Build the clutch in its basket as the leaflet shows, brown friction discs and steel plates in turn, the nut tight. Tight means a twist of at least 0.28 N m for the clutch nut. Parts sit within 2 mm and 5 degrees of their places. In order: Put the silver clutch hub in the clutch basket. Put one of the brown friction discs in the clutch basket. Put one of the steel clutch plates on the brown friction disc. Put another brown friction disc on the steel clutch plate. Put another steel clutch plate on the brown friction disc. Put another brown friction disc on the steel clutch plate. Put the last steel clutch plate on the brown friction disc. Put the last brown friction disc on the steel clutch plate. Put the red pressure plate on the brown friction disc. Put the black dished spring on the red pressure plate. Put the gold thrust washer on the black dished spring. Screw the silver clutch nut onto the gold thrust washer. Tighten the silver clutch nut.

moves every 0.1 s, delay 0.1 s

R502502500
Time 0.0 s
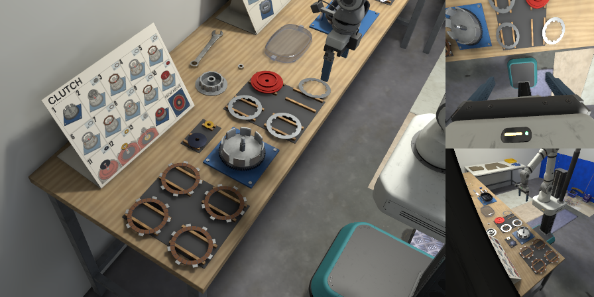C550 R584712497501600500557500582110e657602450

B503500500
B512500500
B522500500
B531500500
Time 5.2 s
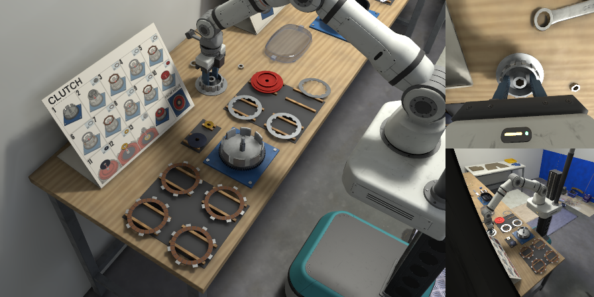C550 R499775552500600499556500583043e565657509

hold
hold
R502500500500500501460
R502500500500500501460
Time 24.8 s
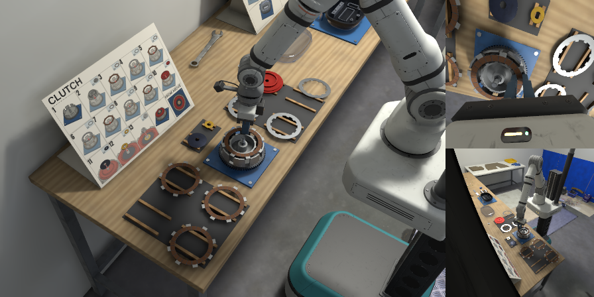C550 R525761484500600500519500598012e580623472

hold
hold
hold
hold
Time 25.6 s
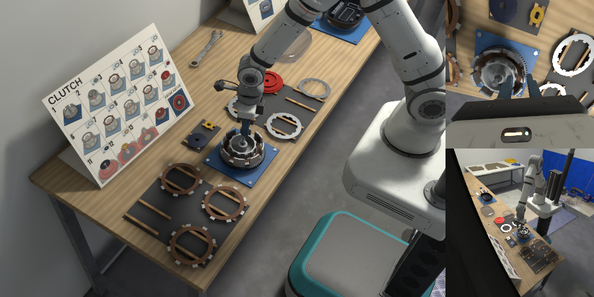C550 R526759484500600500521500598030e582622472

R522489522498509500500
R530493532498512501500
R536496539498514501500
R539499541498515500500
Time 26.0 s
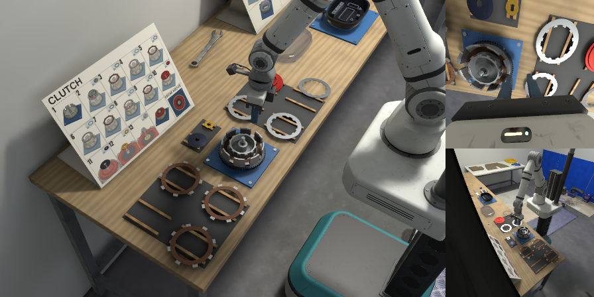C550 R535756494498600497534503594030e588618476

R539500541497515500500
R539501541497514500500
R539500541498514501500
R539500541498515501500
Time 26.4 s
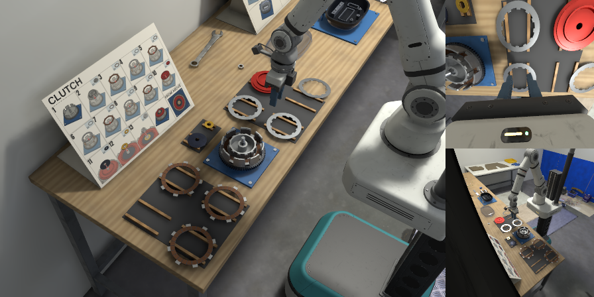C550 R551755511497600493553507585030e597616486

R539501541498515500500
R538503542498514500500
R538505541498514500500
R536512538498512500500
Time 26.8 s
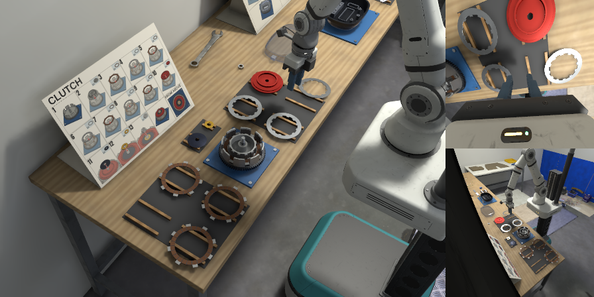C550 R569756529494599491571511569030e608615498

R533519534498510500500
R524525525
R515527516
R507523507
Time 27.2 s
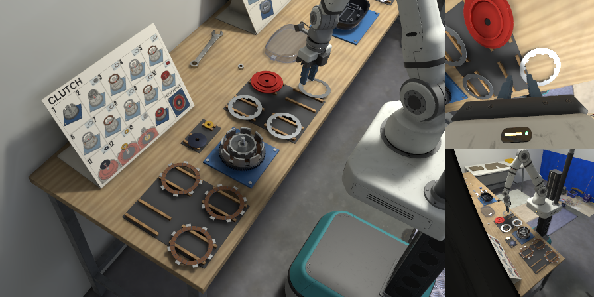C550 R579764539492599489577513562030e610619508

R503517502
R502509500
hold
hold
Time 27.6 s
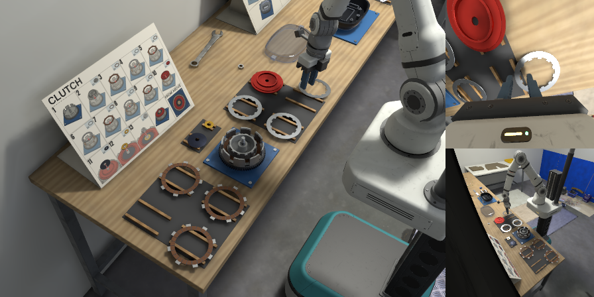C550 R580769540493599490577512562030e607624513

hold
hold
R501501499
hold
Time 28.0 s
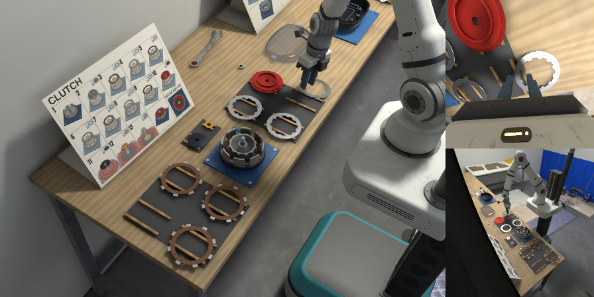C550 R580769540493599490577512563030e607624513

R501502499
hold
hold
hold
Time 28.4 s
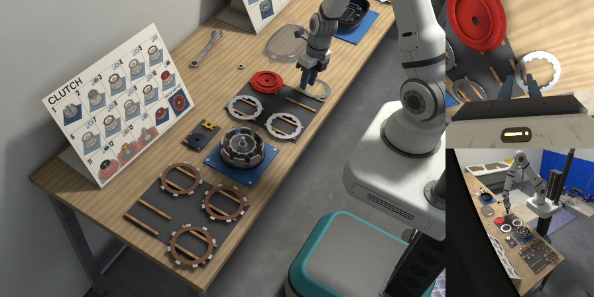C550 R580770540493599490577512563030e607624513

R501501500500503500500
R501501502500506500500
R501502503499510499500
R500502504499514499500
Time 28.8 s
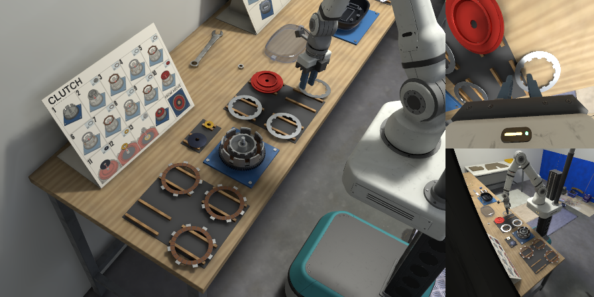C550 R580770541493599490581512558030e607624514

R499503505499517498500
R499503506499519498500
R500503506499520498500
R500503506499520499500
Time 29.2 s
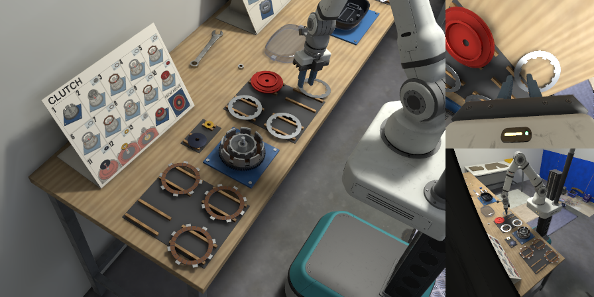C550 R579770543493599490593510536030e606625515

R500503506499519499500
R499503506499519498500
R499504506499519498500
R499504505499519498500
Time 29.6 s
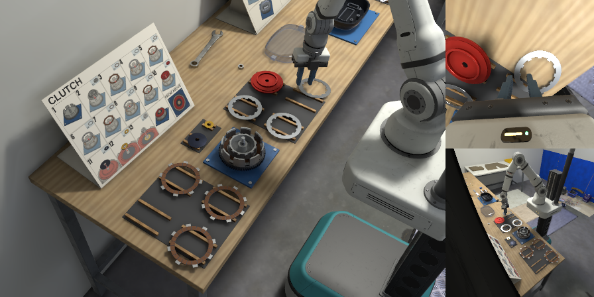C550 R578772546494599491600507505030e606627517

R500503505499519499500
R500502505499517499500
R500503504499513499500
R500505503499510499500
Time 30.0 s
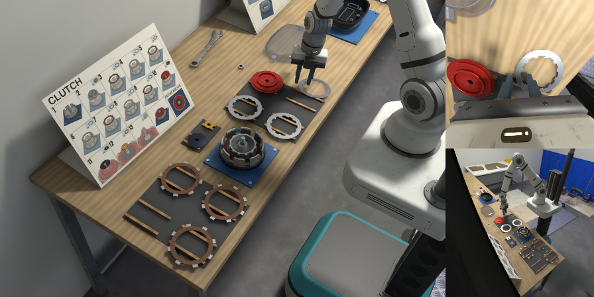C550 R577772548494599491598505482030e605628518

R500509501
R501511500
R501508500
R501504500
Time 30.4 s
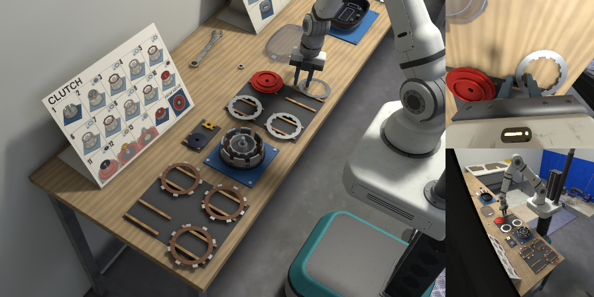C550 R577776548494599490597504476030e604630520

hold
hold
R502501499500500500470
hold
hold
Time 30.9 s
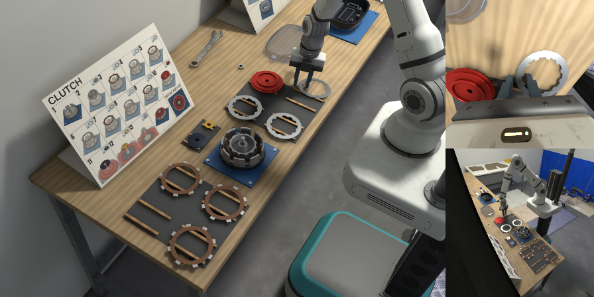C550 R577776548494599491597503476030e604631520

R501501500
hold
hold
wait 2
R501494500
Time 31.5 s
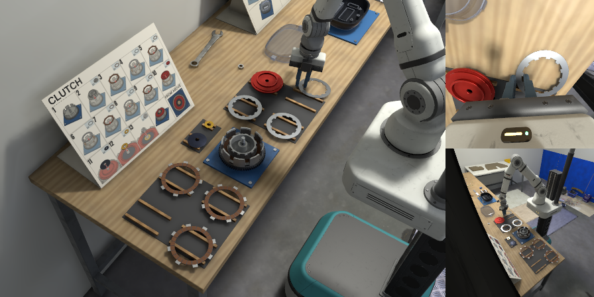C550 R577776548494599491597503476016e603631520

R501485499
R501472497500495501500
R499463493501489501500
R492461484501484500500
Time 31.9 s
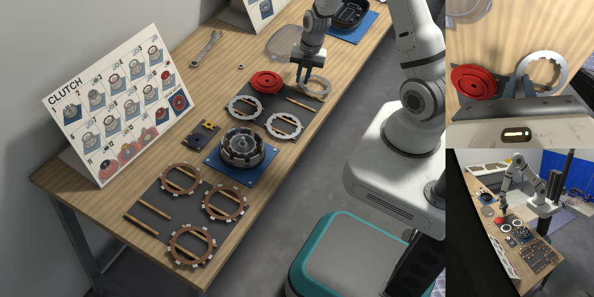C550 R577770548494599491598504478016e606627516

R485465472501482500500
R479475463501481500500
R476485458502481500500
R474494456501480501500
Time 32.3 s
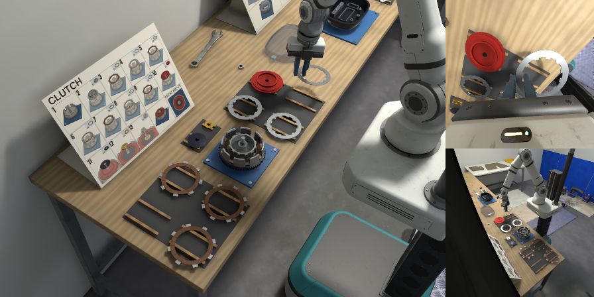C550 R570756538496600492600504503016e608617502

R473498454501480501500
R474500454501481501500
R474500454501481500500
R474500454501481500500
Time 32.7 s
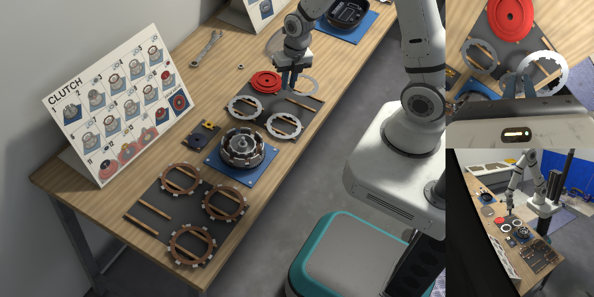C550 R558754520498600494595504531016e602615491

R473500454501481501500
R473500454501481501500
R473500454501480501500
R473500454501481501500
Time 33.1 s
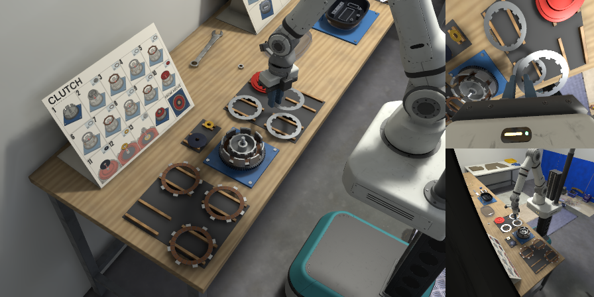C550 R546754502499600495583503556016e596615481

R473500454501481500500
R474500454501481500500
R473500455501481501500
R474500456501481501500
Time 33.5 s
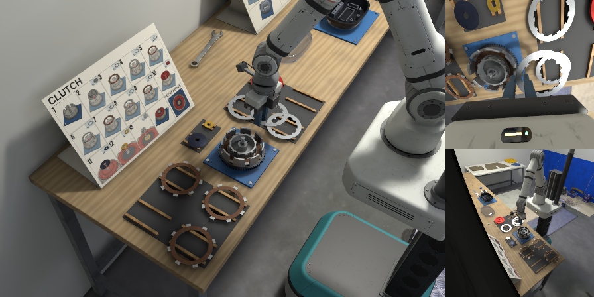C550 R534753483500600497564502577016e590617471

R476500458501482500500
R479500464501485500500
R484500472501488501500
R489500480501491501500
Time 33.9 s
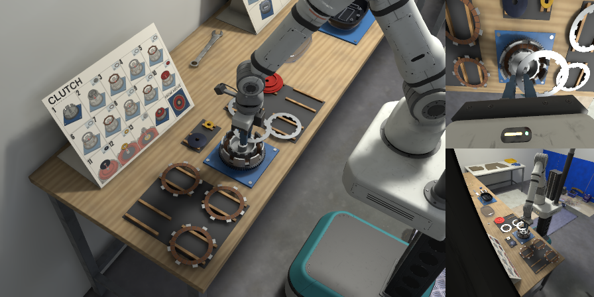C550 R523753466501600500542500591016e584620462

R494500487500495500500
R498500493500498500500
hold
hold
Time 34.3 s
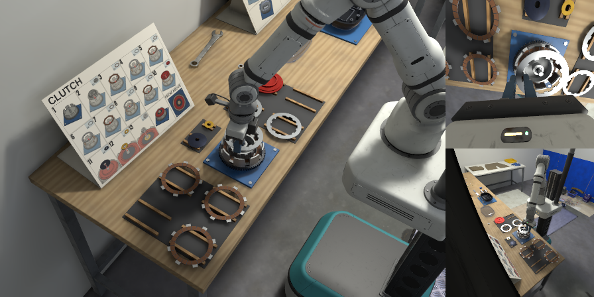C550 R519753460500600500534500594016e582621459

hold
hold
R501505501
R501510501
R501515501
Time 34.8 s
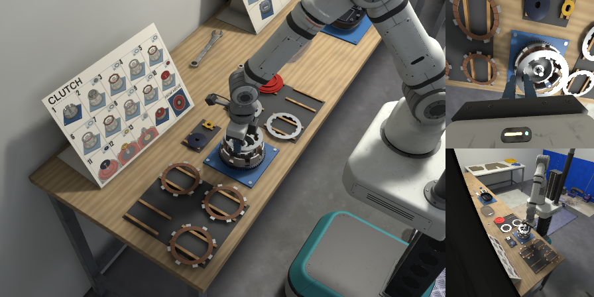C550 R519754460500600500534500594016e582621459

R502516501
R502514500
R502510500
R502506499
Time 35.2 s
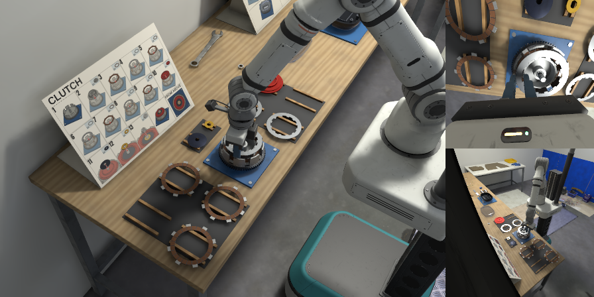C550 R519760461500600500534500594016e578624459

R502503500500499500514
hold
hold
hold
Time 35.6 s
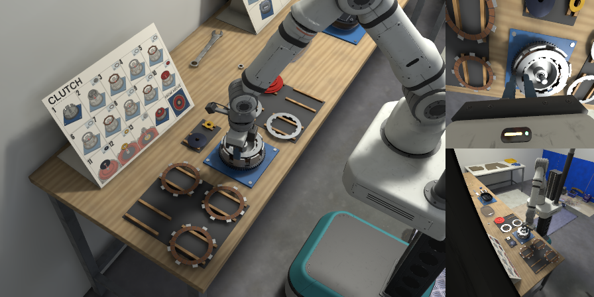C550 R519761461500600500533500594019e577625459

R501501499
hold
hold
hold
R501495498
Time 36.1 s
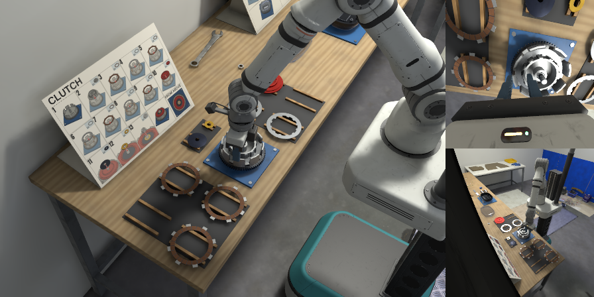C550 R519761461500600500533500594030e577625459

R499490494
R493488483500499501500
R487491471500497501500
R481495458500496500500
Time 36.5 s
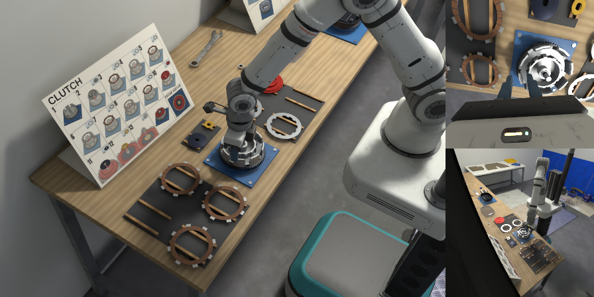C550 R517758457500600500532500595030e578624458

R477497451500496500500
R475499448500497500500
R475500447500497500500
R475502447500496500500
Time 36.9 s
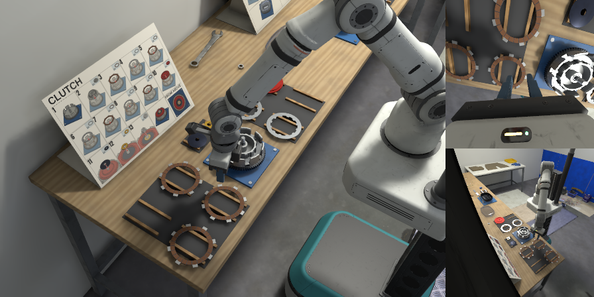C550 R506756437500600501527499596030e574628448

R476504448499496500500
R477511451499497501500
R479518456500497501500
R485525468
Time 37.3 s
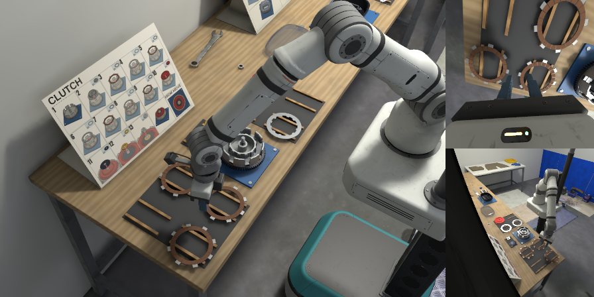C550 R494759416500600501522499598030e567638437

R492527480
R497523492
R500516497
R502509499
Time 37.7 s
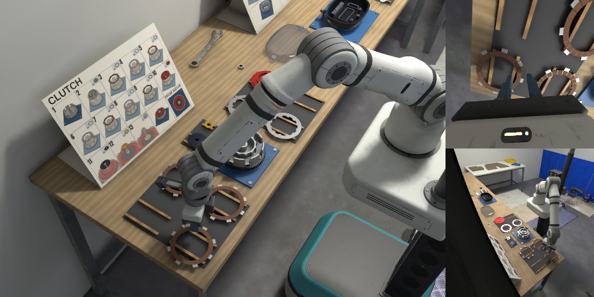C550 R490769409500600501521499598030e561649431

R502503500
hold
hold
hold
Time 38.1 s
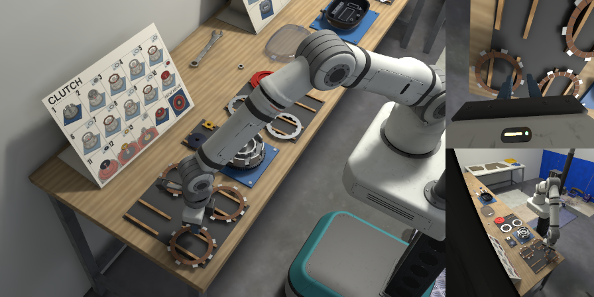C550 R490771409500600501521499598030e561650430

hold
hold
R502499501
hold
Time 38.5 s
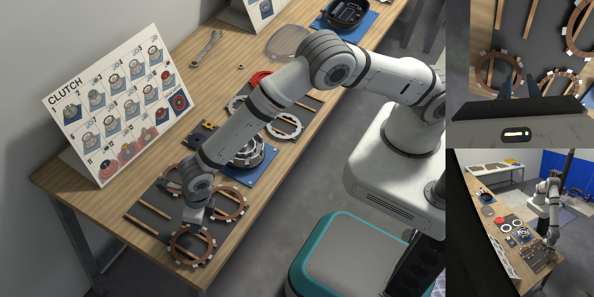C550 R490771409500600501521499598030e561650431

hold
hold
R500506499
R499511499
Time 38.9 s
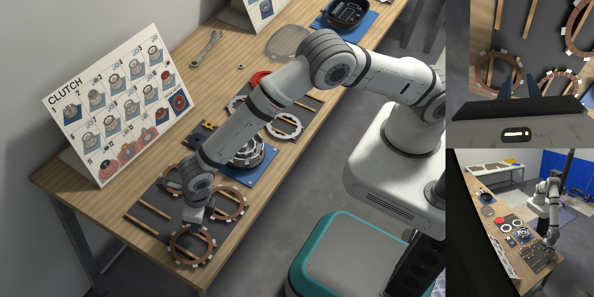C550 R490770409500600501521499598030e561650431

R499513499
R500510500
R501506500
R501503500
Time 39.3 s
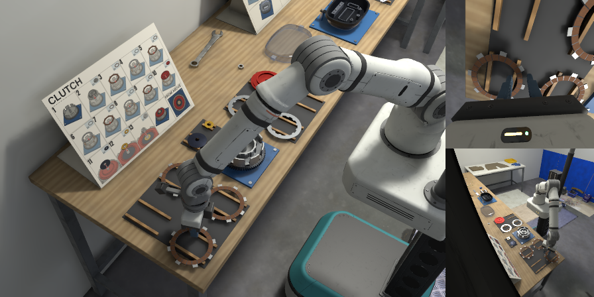C550 R490775409500600501521499598030e559653430

hold
hold
R501502500500501500470
hold
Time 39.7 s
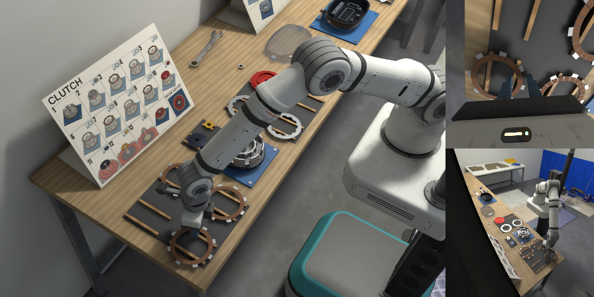C550 R490775409500600501521499598030e559654430

hold
hold
hold
hold
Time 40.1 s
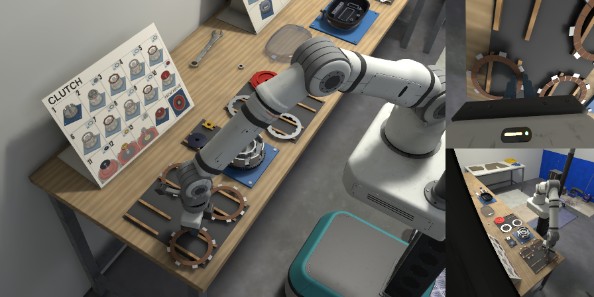C550 R489775408500600500522500598013e559654430

hold
hold
R502494501
R502485502
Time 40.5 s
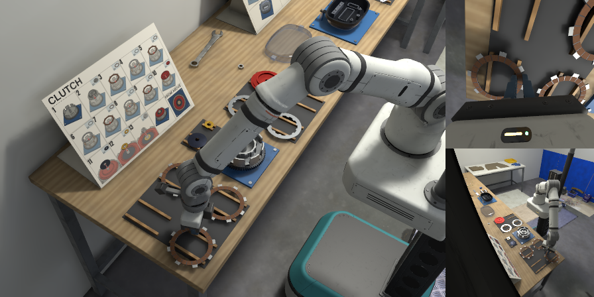C550 R489775408500600500522500598012e559654430

R504470506
R508461513
R513461526
R519470539
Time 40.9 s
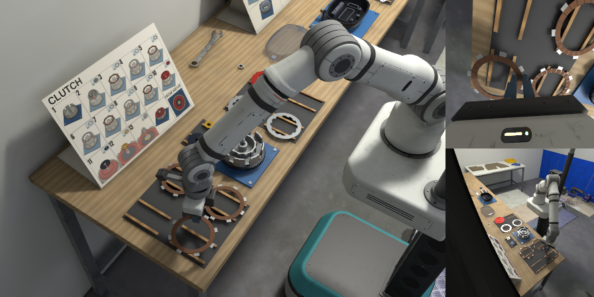C550 R491763412500600500522500598012e563646433

R522481548500499500500
R524490552
R525495553
R525497553
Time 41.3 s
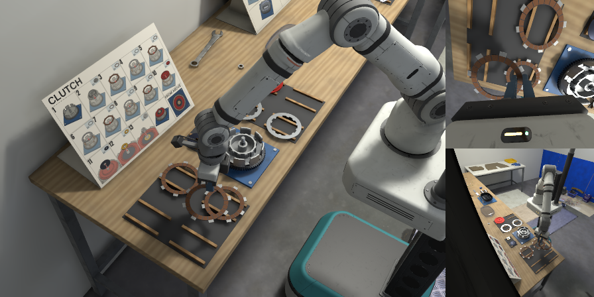C550 R501755432499600500521500598012e571633443

R524497554
R524498554
R525498553
R525498553
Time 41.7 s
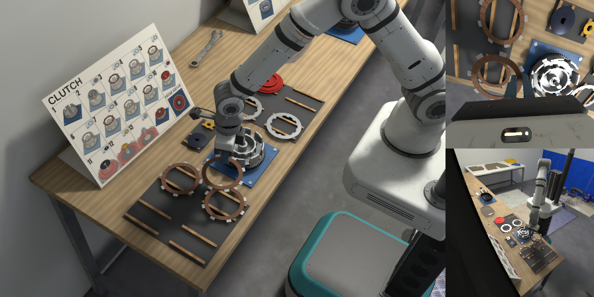C550 R511754454500600500521500598012e577625455

R524498552
R523498549
R520498542
R516498534
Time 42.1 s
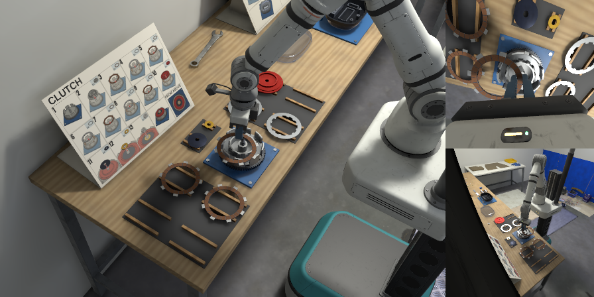C550 R521753475500600500521500598012e583621465

R512500524
R507500516
R504500507
hold
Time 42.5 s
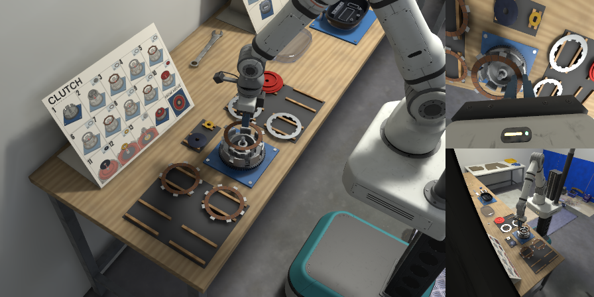C550 R525753484500600500521500598012e586619471

R502500499
hold
R502501500
R501505500
R501510499
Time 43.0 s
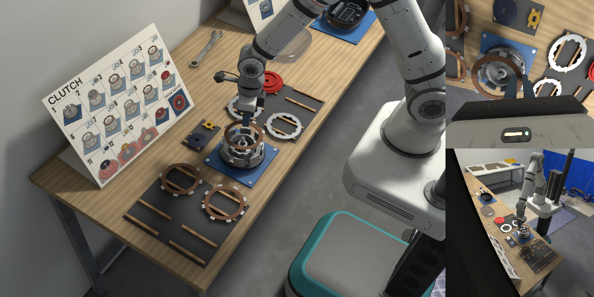C550 R526753484500600500521500598012e586619471

R501514499500499500500
R502515499
R502513500
R502510500
